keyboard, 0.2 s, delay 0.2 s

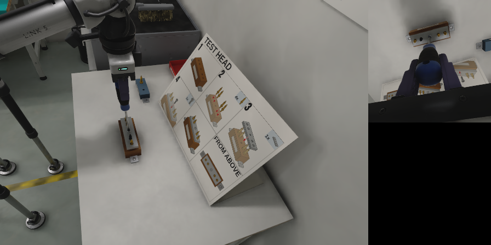R -99 395 414, 1 100 0, -30 1 95, 31. Camera 617, 10 77 63, 99 -13 0

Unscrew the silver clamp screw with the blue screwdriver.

> q25 x9
